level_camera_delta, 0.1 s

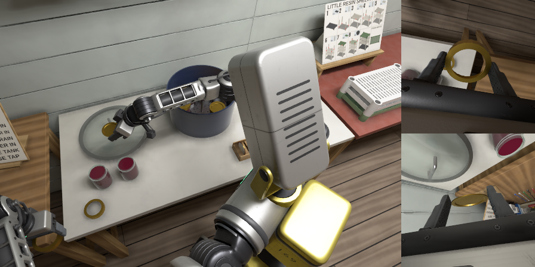R -301 705 519, -66 74 13, -19 0 -98, 64. L -419 713 152, 0 100 0, -95 0 -32, 73. Base. Camera 931, 1 81 58, 100 -2 0

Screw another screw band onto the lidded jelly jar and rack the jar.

R500500501500500500496 L500500501500500500490 B500500536
